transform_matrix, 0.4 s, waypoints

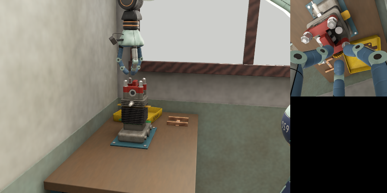R 597 -188 261, -1 -1 -100, 36 -93 1, 19, tips 0 -17 147, 16 8 147, -15 10 146. Base. Camera 520 792 411, 2 -97 -25, -100 -3 1
matrix: 0.934 0.357 -0.005 0.597 0.357 -0.934 -0.009 -0.188 -0.008 0.007 -1.000 0.261; gripper: 0.019; thumb: 0.000 -0.017 0.147; index: 0.016 0.008 0.147; middle: -0.015 0.010 0.146
base: 0.000 0.000 0.000

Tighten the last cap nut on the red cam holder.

matrix: 0.385 0.923 -0.011 0.577 0.923 -0.386 -0.006 -0.160 -0.010 -0.008 -1.000 0.261; gripper: 0.020; thumb: 0.000 -0.018 0.147; middle: -0.015 0.010 0.147
